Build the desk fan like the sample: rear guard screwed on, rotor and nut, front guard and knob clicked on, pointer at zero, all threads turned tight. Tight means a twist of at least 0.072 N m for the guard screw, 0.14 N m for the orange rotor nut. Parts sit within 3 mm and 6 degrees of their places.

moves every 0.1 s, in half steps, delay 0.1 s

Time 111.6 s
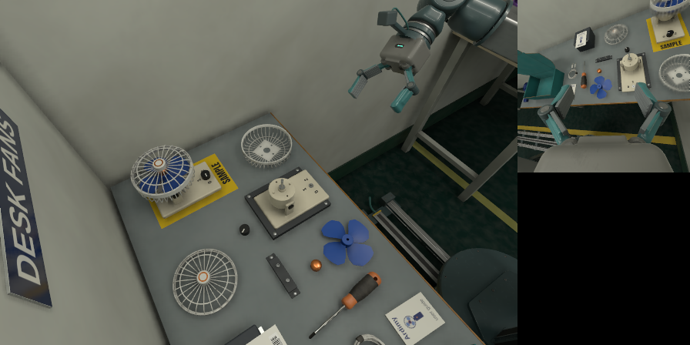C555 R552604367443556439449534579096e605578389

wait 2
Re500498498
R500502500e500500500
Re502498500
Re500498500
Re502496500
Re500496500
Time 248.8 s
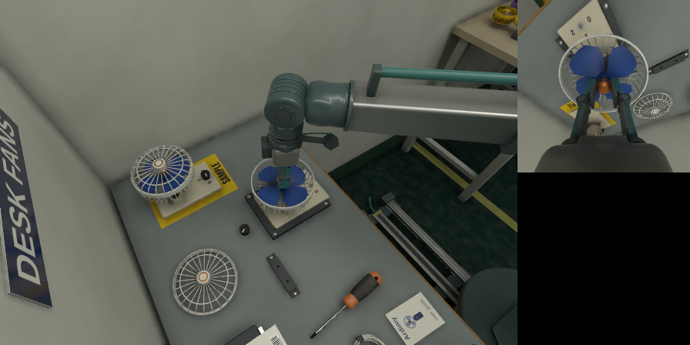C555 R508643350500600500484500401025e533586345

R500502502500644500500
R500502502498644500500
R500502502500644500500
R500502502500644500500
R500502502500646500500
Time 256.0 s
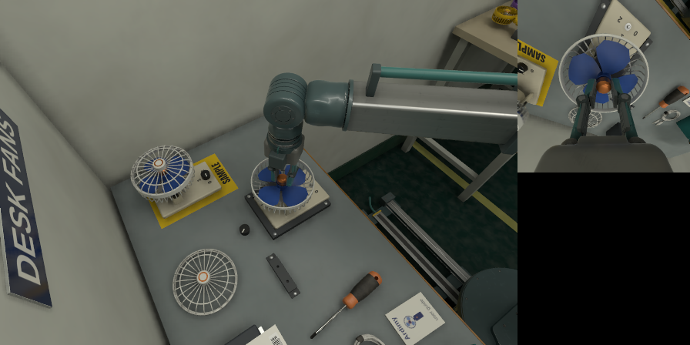C555 R508643350500600500582500443024e533586345

R498500500500646500500
R498500500500644500500
R498500500500644500500
R498500502500646500500
R498502502500646500500
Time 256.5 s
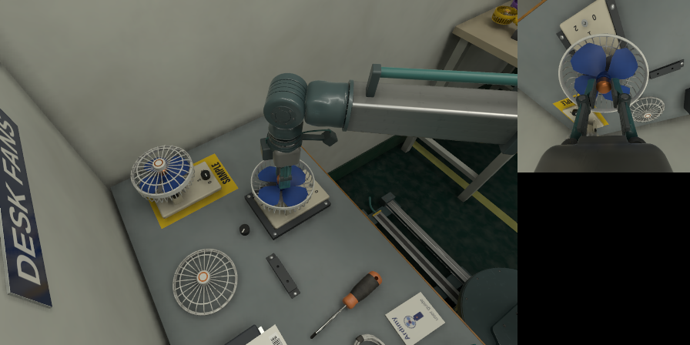C555 R508643350500600500496500400024e533586345

R498502502500646500500
R498502502500646500500
R498500502500646500500
R498502502500646500500
R498502502500644500500
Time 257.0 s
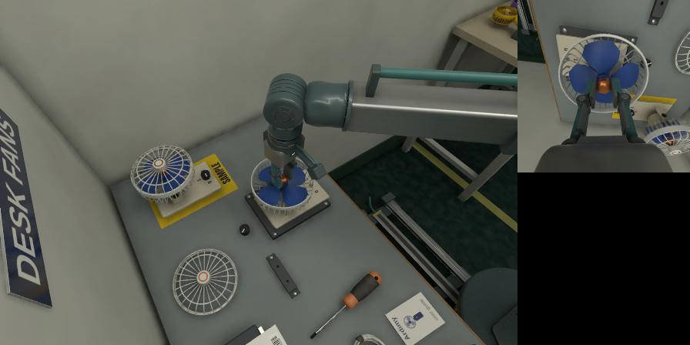C555 R508643350500600500413500451024e532586345

R500502502500644500500
R500502502500644500500
R500502502500646500500
R500500502500646500500
R500500502500646500500
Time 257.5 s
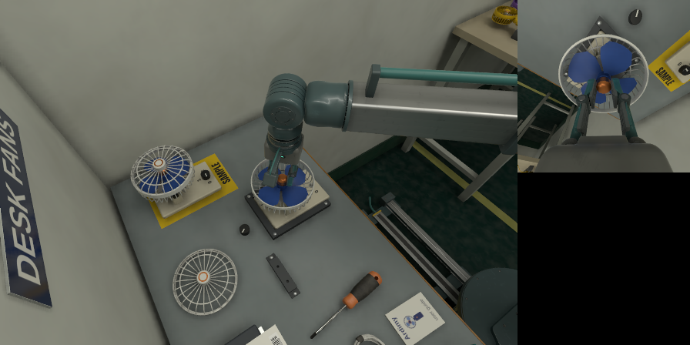C555 R508643350500600500412500547024e532586345

R500502502500646500500
R500502502500646500500
R500502502500638500500
R500502502500600500500
R500500502498558500500
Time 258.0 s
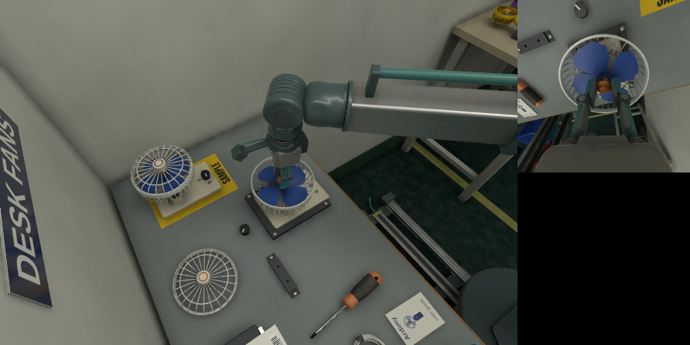C555 R508643350500600500487500599024e532586345

hold
hold
hold
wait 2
R502500500500496500510
R502500500500492500500
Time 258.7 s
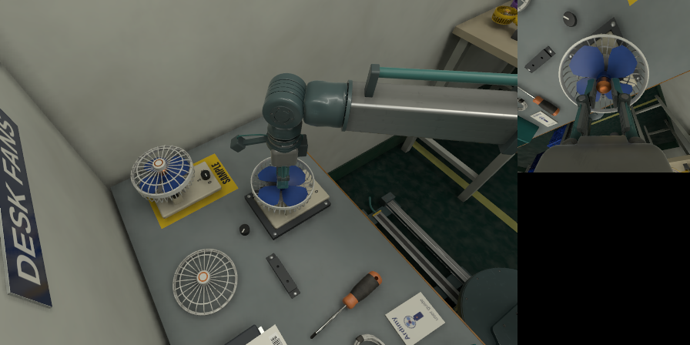C555 R508643350500600500497500600024e532586345

R502500500500476500500
R500500500498458500500
R498500500498424500500
R498500500500392500500
R500500500500370502500
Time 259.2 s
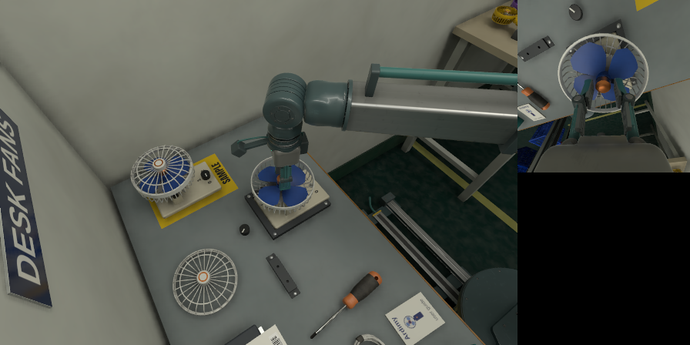C555 R508643350500600500469500595035e532586346

R500500500500360502500
R500500500500358500500
R500500500500356500500
R500500500500356500500
R500500498500354500500
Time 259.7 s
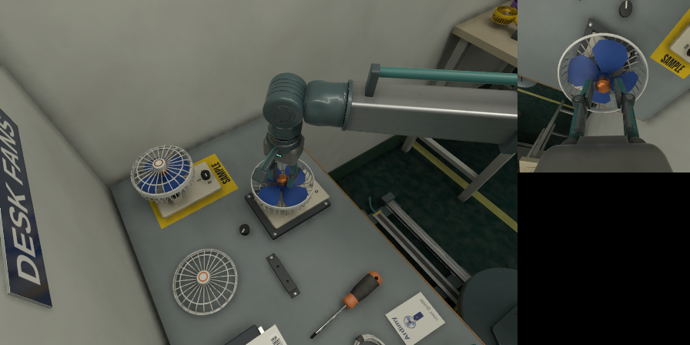C555 R508643350500600500402500519035e532586345

R500500500500354500500
R500500500500354500500
R500500500500354500500
R500500500500356500500
R500500500500356500500
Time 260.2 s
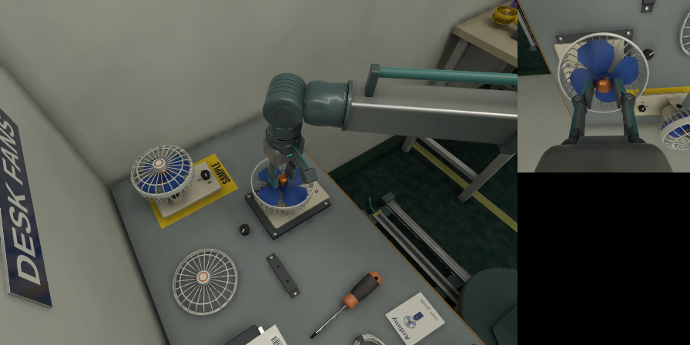C555 R508643350500600500425500434035e532586345

R500500500500356500500
R500500500500354500500
R500500500500354500500
R500500500500354500500
R500500500500354500500
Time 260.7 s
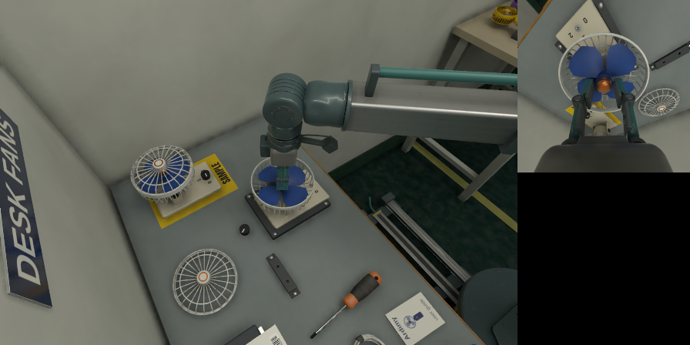C555 R508643350500600500525500403035e532586345

R500500500500356500500
R500500500500356500500
R500500500500356500500
R500500500500354500500
R500500500500354500500
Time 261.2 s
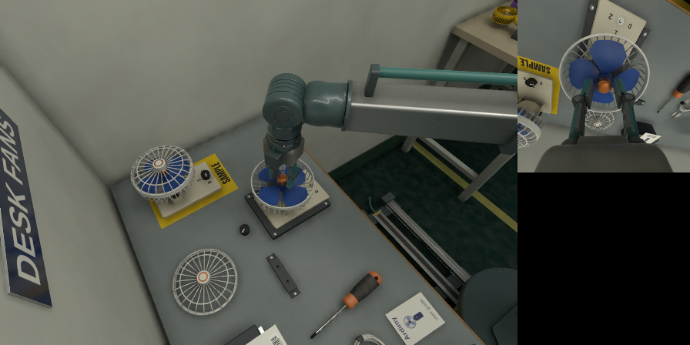C555 R508643350500600500592500460035e532586345

R500500500500354500500
R500500500500354500500
R500500500500356500500
R500500500498356500500
R500500500498362500500
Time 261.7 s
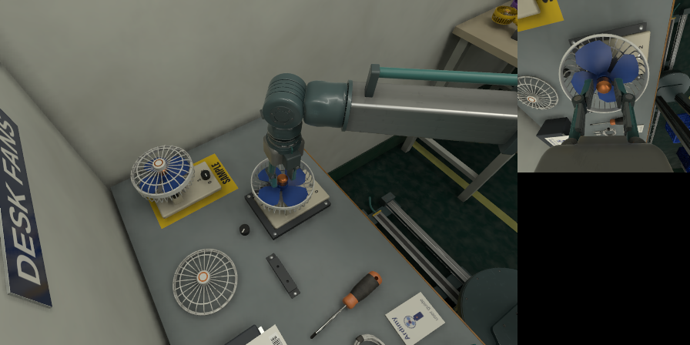C555 R508643350500600500583500556035e532586345

R500500500500400500500
R500500500500442502500
hold
hold
hold
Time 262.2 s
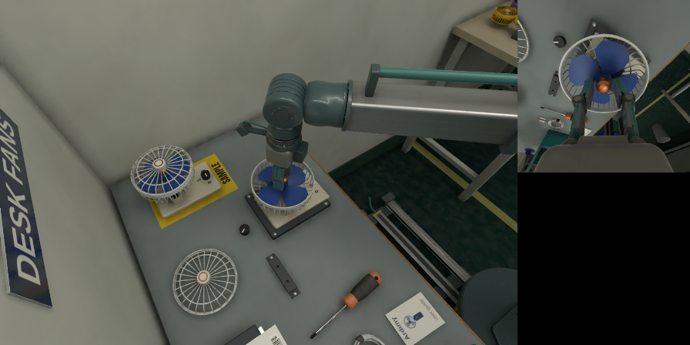C555 R508643350500600500541500591035e533586345

hold
hold
R500500500500504500465
R500502500500508500500
R500502500500522500500
R500502500500542498500
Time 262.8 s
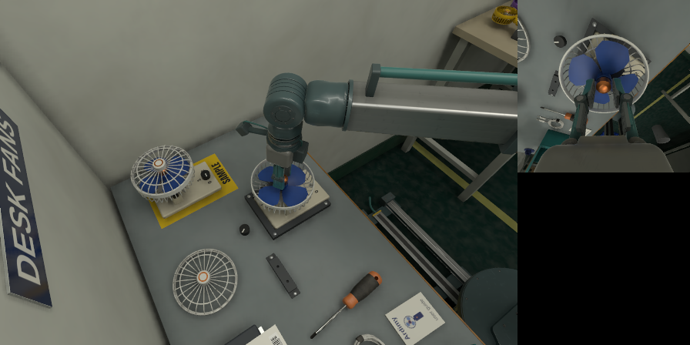C555 R508643350499600500545500589025e533586345

R500500500500576498500
R500500500500608498500
R500500500500630500500
R500500500500640500500
R500500500500644500500
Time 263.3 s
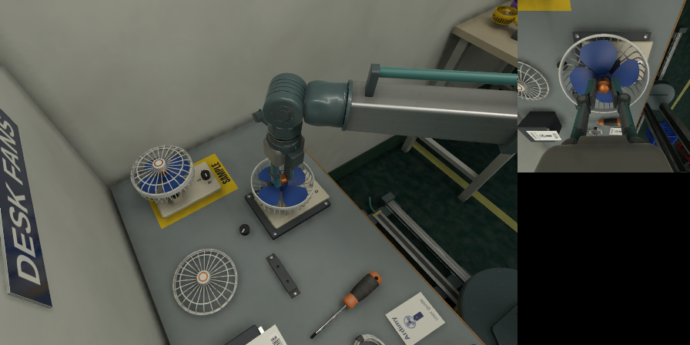C555 R508643350500600500592500539024e533586345

R500500500500644500500
R500500500500644500500
R500500500500646498500
R500500500500646498500
R498500500500646500500
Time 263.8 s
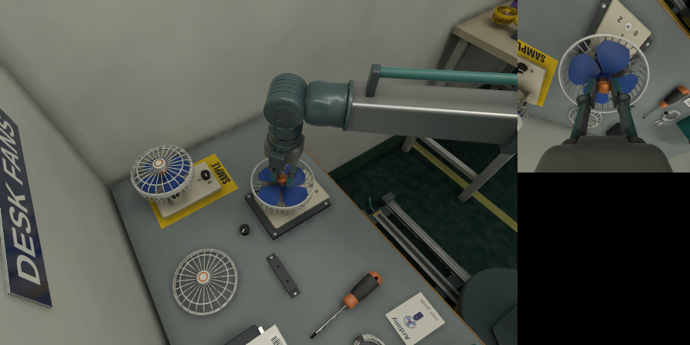C555 R508643350500600500582500443024e533586345

R498500500500646500500
R498500500500644500500
R498500500500644500500
R498500500500646500500
R498500502500646500500
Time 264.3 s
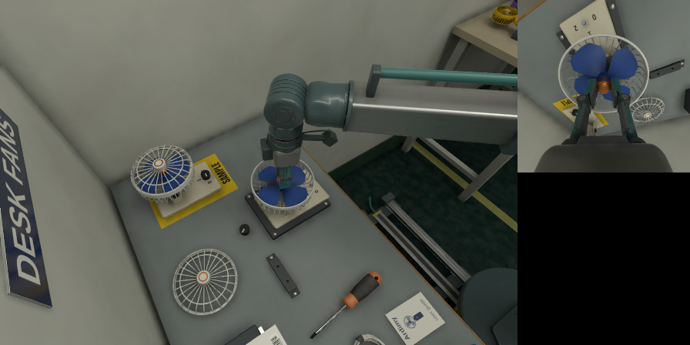C555 R508643350500600500485500401024e533586345

R498500502500646500500
R498500502500646500500
R498500502500646500500
R498500502500646500500
R498500502500644500500
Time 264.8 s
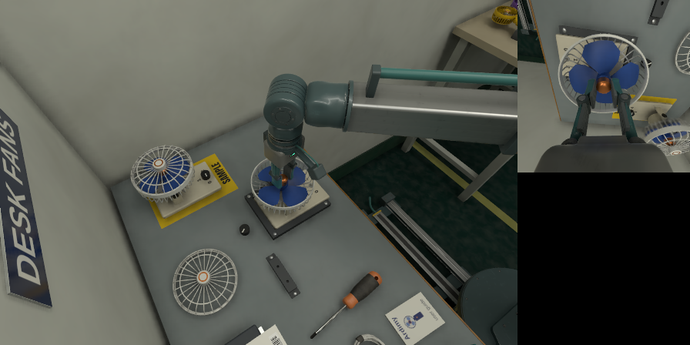C555 R508643350500600500413500451024e533586345

R500502502500644500500
R500502502500646500500
R500500502500646500500
R500500502500646500500
R500500502500646500500
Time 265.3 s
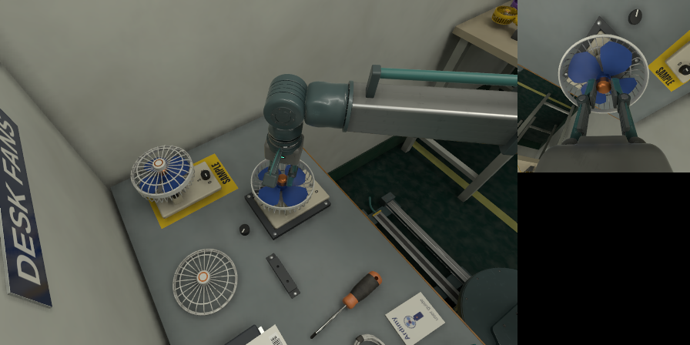C555 R508644350500600500412500547024e533586345

R500500502500646500500
R500500502498646500500
R500500502498638500500
R500500502498600500500
hold
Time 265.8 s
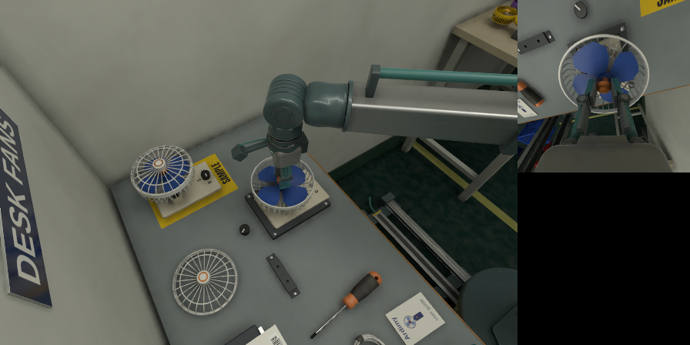C555 R508644350500600500487500599024e533586345

R502500500500524500500
hold
hold
hold
hold
R500500502498496500510
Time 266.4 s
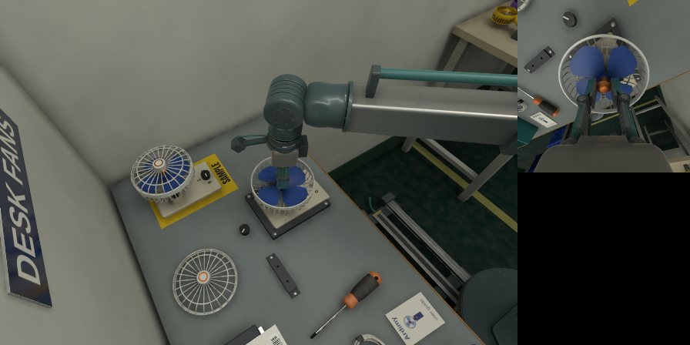C555 R508644350499600500498500600024e533586345

R500500502498490500500
R500500502498476500500
R500500500500458500500
R500500498500424500500
R500500498500392500500
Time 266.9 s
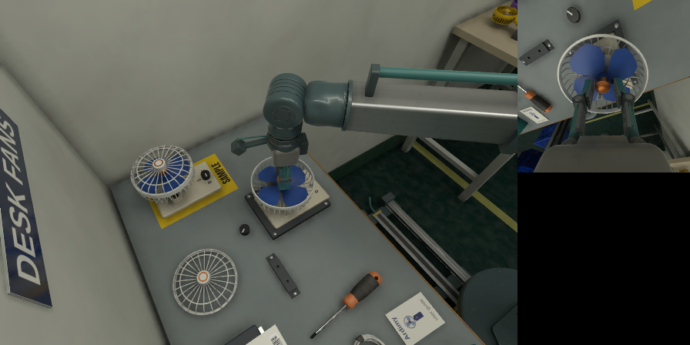C555 R508644350500600500469500595034e533586345

R500500500500370500500
R500500500500360500500
R500500500500358500500
R500500500500356500500
R500500500500356500500
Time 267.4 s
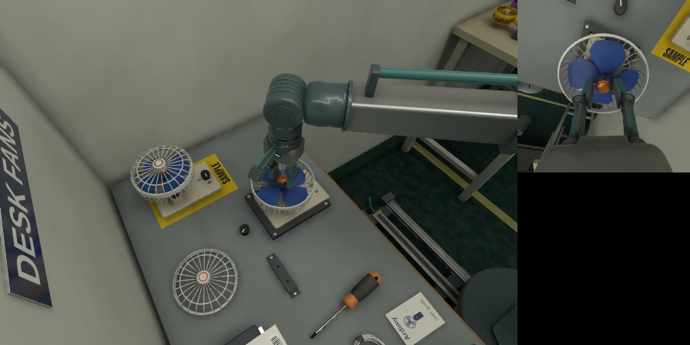C555 R508644350500600500404500529034e532586345

R500500500500354500500
R500500500500354500500
R500500500500354500500
R500500500500356500500
R500500500500356500500
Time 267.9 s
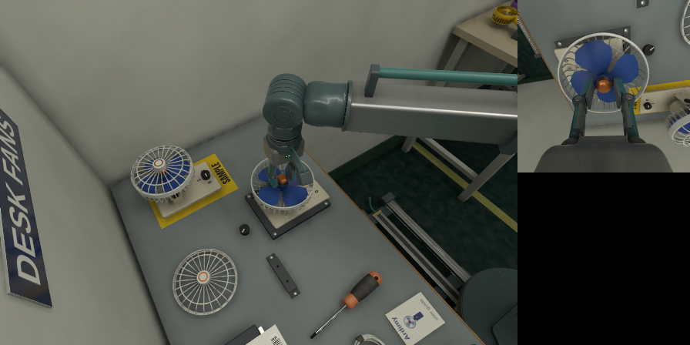C555 R508644350500600500418500442034e532586345

R500500500500356500500
R500500500500354500500
R500500500500354500500
R500500500500354500500
R500500500500354500500
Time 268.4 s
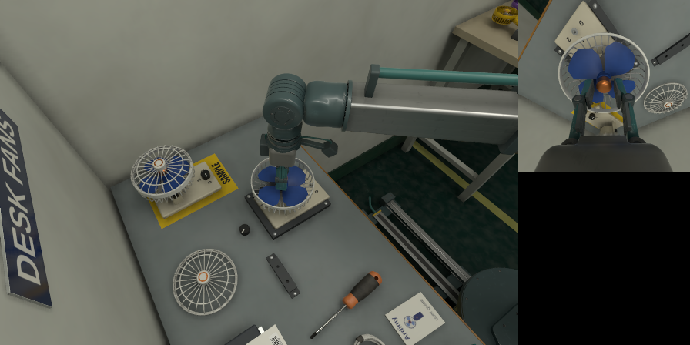C555 R508644350500600500505500400034e532586345

R500500500500356500500
R500500500500356500500
R500500500500356500500
R500500500500354500500
R500500500500354500500
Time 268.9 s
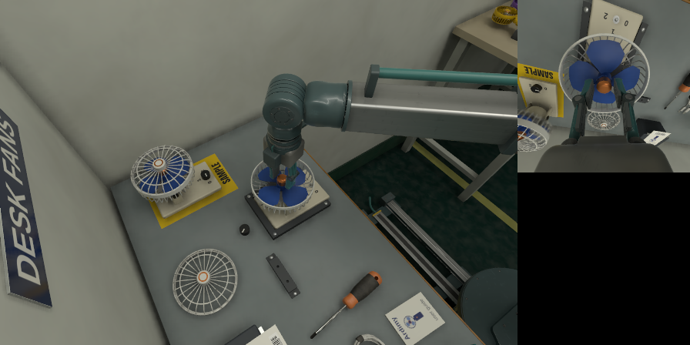C555 R508644350500600500587500451034e532586345

R500500500500354500500
R500500500500354500500
R500500500498354500500
R500500500498356500500
R500500500500356500500
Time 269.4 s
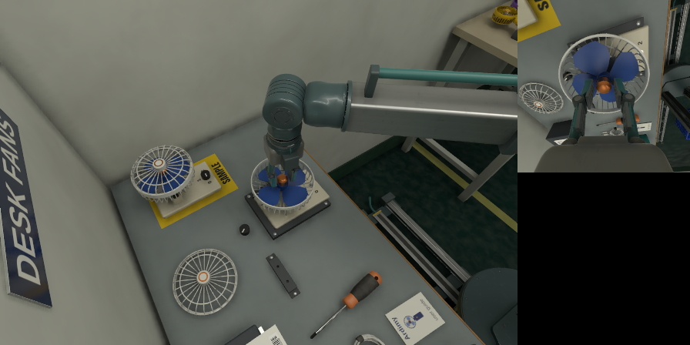C555 R508644350500600500588500548034e532586345

R500500500500362502500
R500500500500400502500
R500500500500442500500
R500500500500476500500
hold
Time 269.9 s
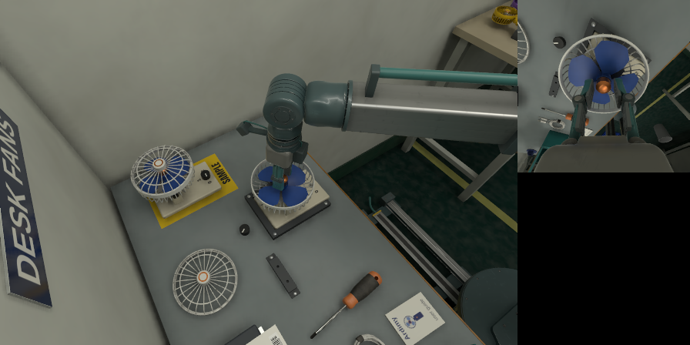C555 R508644350500600500542500591034e532586345

hold
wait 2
R500500500500504500466
R500500500500508500500
R500500500500522500500
R500500500500542500500
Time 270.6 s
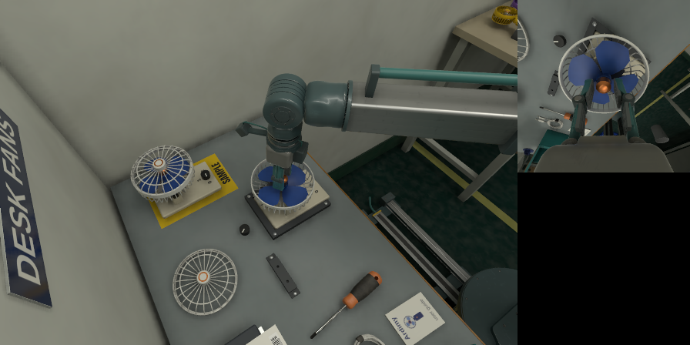C555 R508644350500600500545500589026e532586345

R500502500500576500500
R500502500500608500500
R500502500500630500500
R500502500500640500500
R500502500500644500500
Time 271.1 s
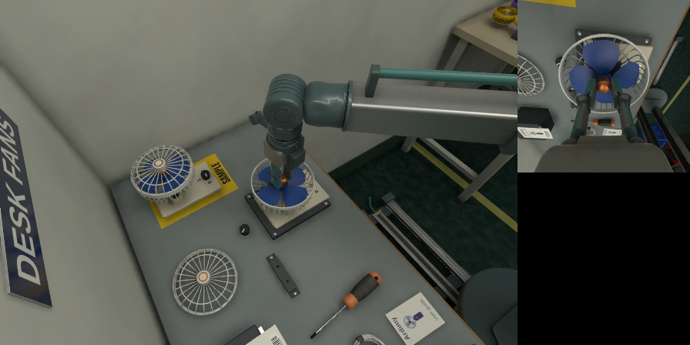C555 R508644350500600500588500548025e533586345

R500502500500644500500
R500502500500644500500
R500502500500644500500
R500502500500646500500
R498502500500646500500
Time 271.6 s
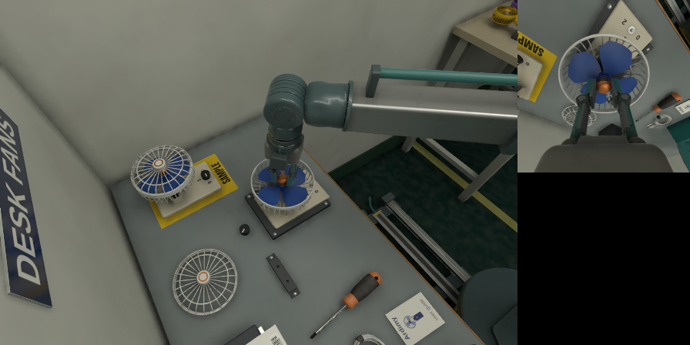C555 R508644350500600500588500452025e533586345

R498502500500646500500
R498502500500646500500
R498502500500646500500
R498502502500646500500
R498502502500644500500
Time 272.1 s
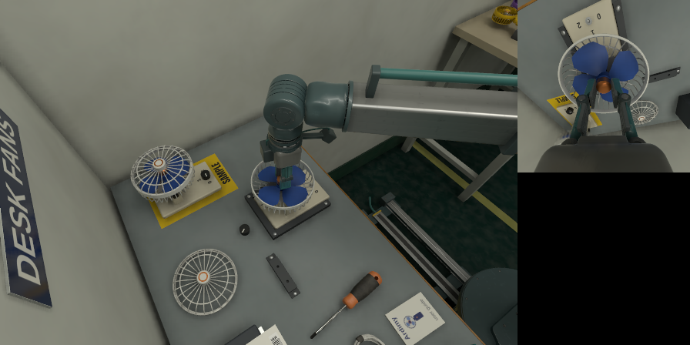C555 R508644350500600500505500400025e533586345

R498502502500644500500
R498502502500646500500
R498502502500646500500
R498502502500646500500
R498502502500646500500
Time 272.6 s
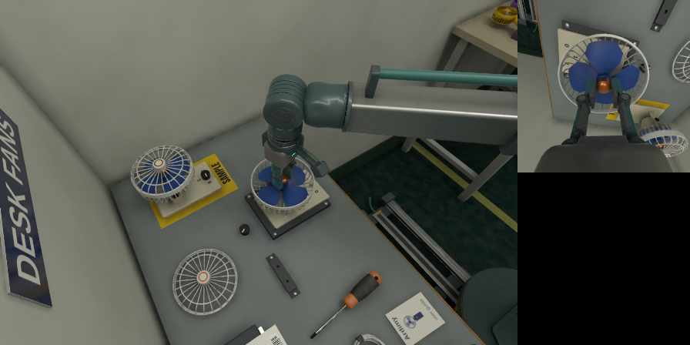C555 R508644350500600500418500442025e532586345

R500502502500646500500
R500502502500646500500
R500502502500644500500
R500502502500644500500
R500502502500646500500
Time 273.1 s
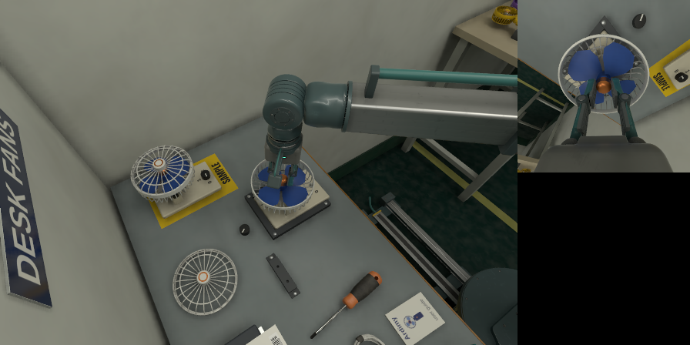C555 R508644350500600500407500538025e532586345

R500502502500646500500
R500502502500646500500
R500502502500638500500
R500502502500600500500
R500502502500558500500
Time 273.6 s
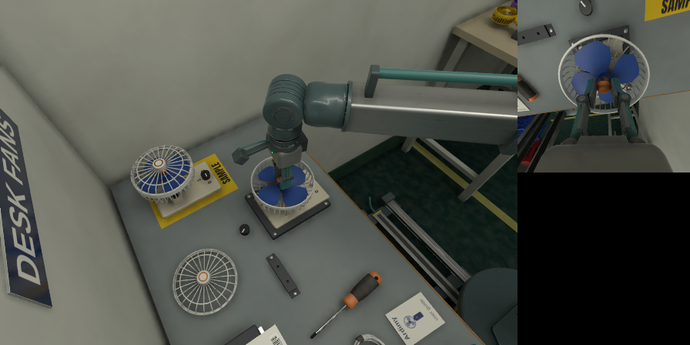C555 R508644350500600500487500599025e532586345

hold
hold
hold
hold
hold
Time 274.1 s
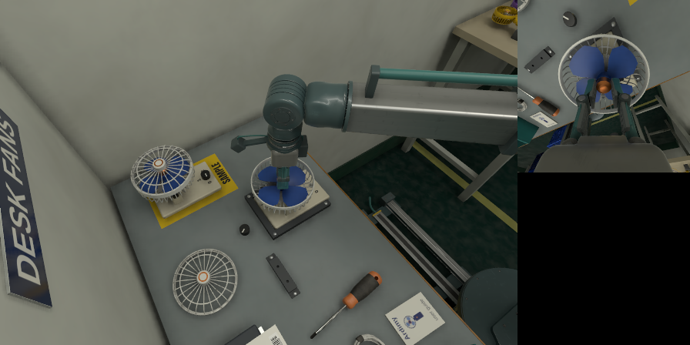C555 R508644350500600500498500600025e532586345

R500500500500496500510
R500500500500490500509
R500500500500476500500
R500500500500456500500
R500500500500424500500
R500500500500392500500
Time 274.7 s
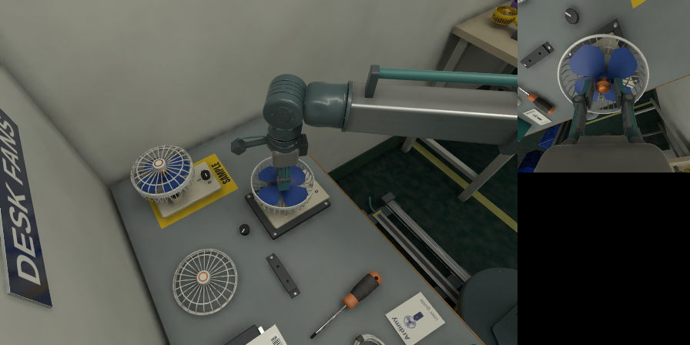C555 R508644350500600500476500597034e532586345

R500500500500370500500
R500500500500360500500
R500500500500356500500
R500500500500356500500
R500500500500356500500
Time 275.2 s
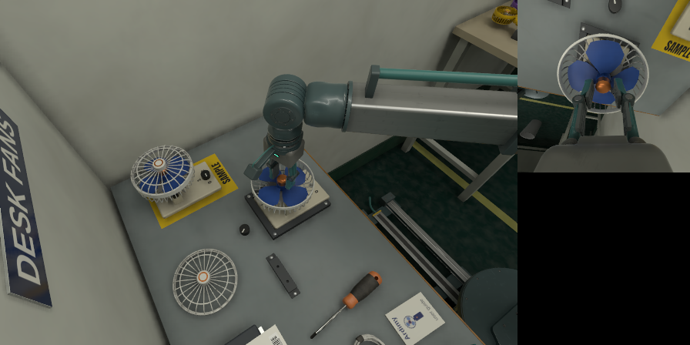C555 R508644350500600500408500538034e532586345

R500500500500356500500
R500500500500354500500
R500500500500354500500
R500500500500354500500
R500500500500356500500
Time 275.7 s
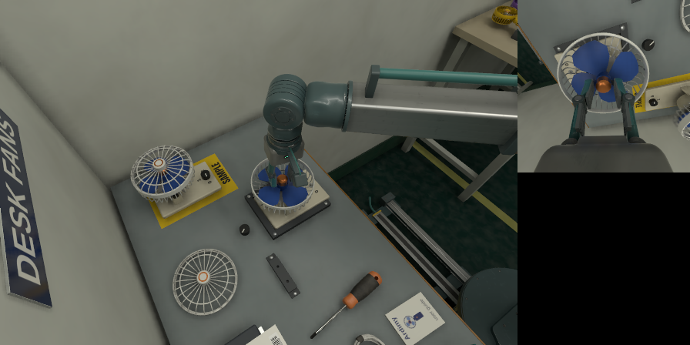C555 R508644350500600500413500451034e533586345

R500500500500356500500
R500500500500356500500
R500500500500354500500
R500500500500354500500
R500500500500354500500
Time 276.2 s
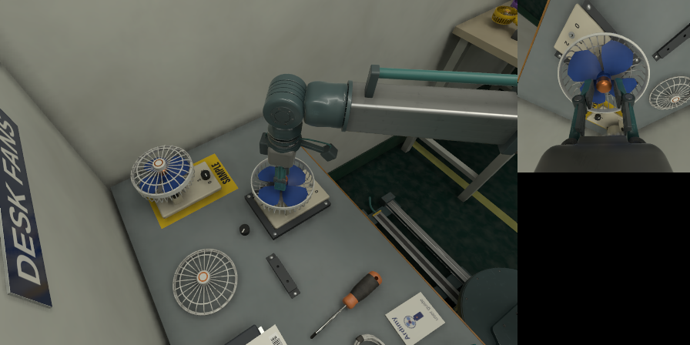C555 R508644350500600500495500400034e532586345

R500500500500354500500
R500500500500356500500
R500500500500356500500
R500500500500356500500
R500500500500354502500
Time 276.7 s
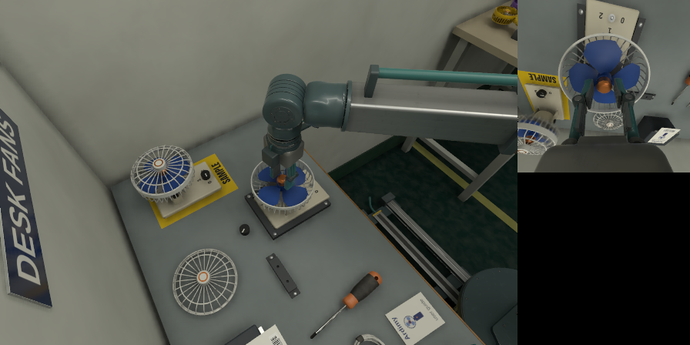C555 R508644350500600500582500442034e532586345

R500500500500354502500
R500500500500354502500
R500500500500354500500
R500500500500354500500
R500500500500356500500
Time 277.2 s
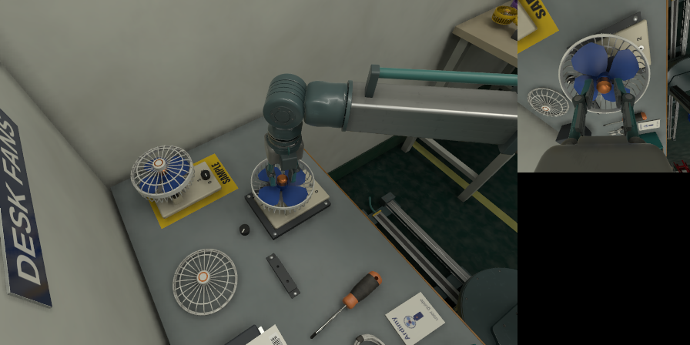C555 R508644350500600500592500539034e532586345

R500500500500362500500
R500500500500400500500
R500500500500442500500
hold
hold
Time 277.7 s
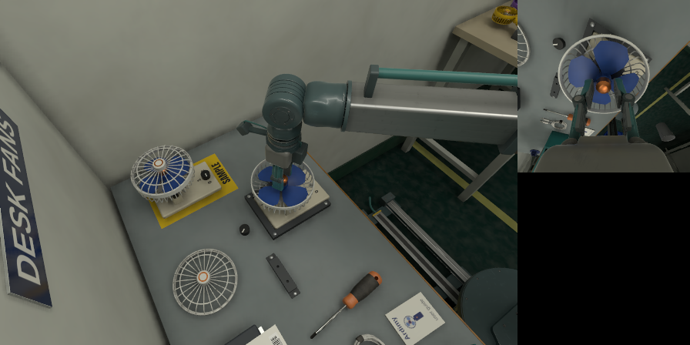C555 R508644350500600500543500590034e532586345

hold
hold
hold
R500500500500504500466
R500500500500508500500
R500500500500524500500
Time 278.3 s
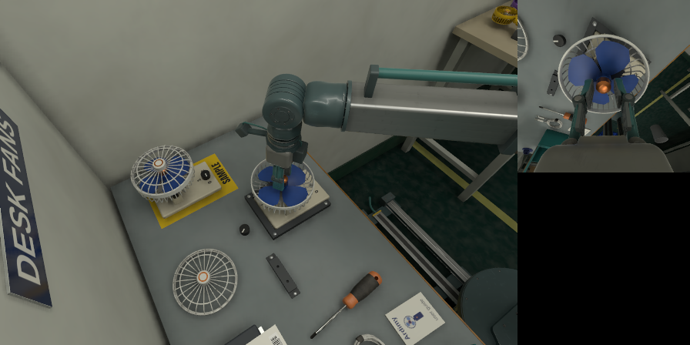C555 R508644350500600500542500591034e532586345

R500500500500542500500
R500500500500572500500
R500500500500600500500
R500500500500620500500
R500500500500630500500
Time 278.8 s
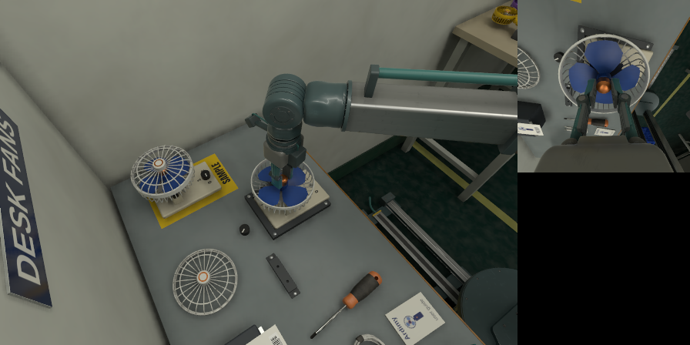C555 R508644350500600500581500558024e532586346

R500500500500632500500
R500500500500634500500
R500500500500634500500
R500500500500634498500
R500500500500634498500
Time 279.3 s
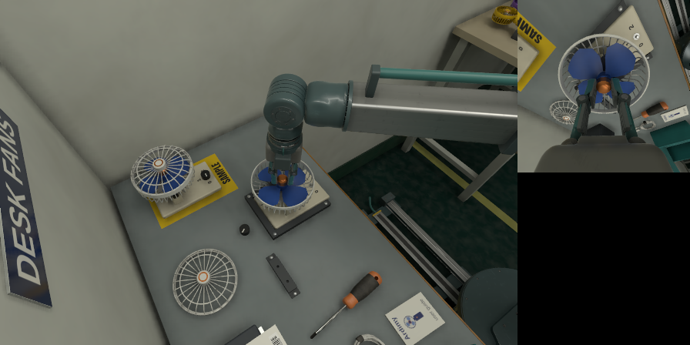C555 R508644350500600500595500470024e533586345

R498500500500634498500
R498500500500634500500
R498500500500636500500
R498500500500636500500
R500500500500632500500
